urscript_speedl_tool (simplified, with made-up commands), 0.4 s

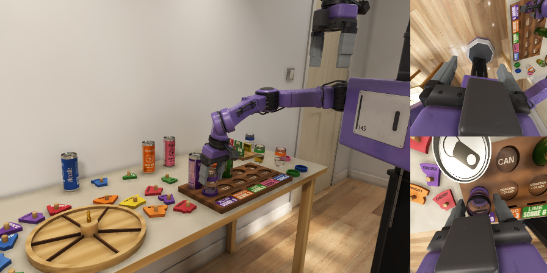R 33 386 947, -14 98 15, 72 0 69, 66. L 295 -9 725, 0 100 0, -24 0 97, 94. Base. Camera 466, 1 25 97, 100 -4 0

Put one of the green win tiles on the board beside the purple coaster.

right: speedl(in_tool([0.014, 0.003, -0.064, 0.00, 0.00, 0.00]), a=5)
right: rq_move(75)
left: speedl(in_tool([0.000, 0.000, 0.000, 0.00, 0.00, 0.00]), a=5)
left: rq_move(0)
set_base([0.000, 0.000, 0.000])
